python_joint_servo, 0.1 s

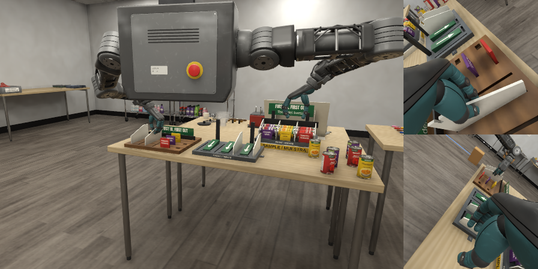R joints 50 98 -63 113 -53 64 102, 372 -398 237, 0 0 -100, 14 99 0, 49, tips 15 15 124, 21 79 126, 4 79 125, -13 79 122. L joints 56 41 -61 55 97 -82 -96, 581 337 78, 2 12 -99, 18 98 12, 0, tips 15 -36 124, 24 -50 125, 7 -50 124, -10 -40 62. Torso joints 397. Base. Camera -834 -244 431, 95 21 -24, 21 -98 0
right.servo_j([0.878, 1.707, -1.097, 1.979, -0.927, 1.124, 1.785])
right.gripper.move(0.049)
right.move_thumb(0.015, 0.015, 0.124)
right.move_index(0.021, 0.079, 0.126)
right.move_middle(0.004, 0.079, 0.125)
right.move_ring(-0.013, 0.079, 0.122)
left.servo_j([0.979, 0.715, -1.060, 0.956, 1.689, -1.430, -1.672])
left.gripper.move(0.000)
left.move_thumb(0.015, -0.036, 0.124)
left.move_index(0.024, -0.050, 0.125)
left.move_middle(0.007, -0.050, 0.124)
left.move_ring(-0.010, -0.040, 0.062)
torso.move(0.397)
base.move(0.000, 0.000, 0.000)

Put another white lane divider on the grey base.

right.servo_j([0.878, 1.707, -1.097, 1.980, -0.927, 1.123, 1.786])
left.servo_j([0.996, 0.742, -1.048, 1.005, 1.691, -1.459, -1.636])
left.move_thumb(0.021, -0.079, 0.099)
left.move_index(0.017, -0.029, 0.114)
left.move_middle(0.004, -0.029, 0.110)
left.move_ring(-0.010, -0.040, 0.059)
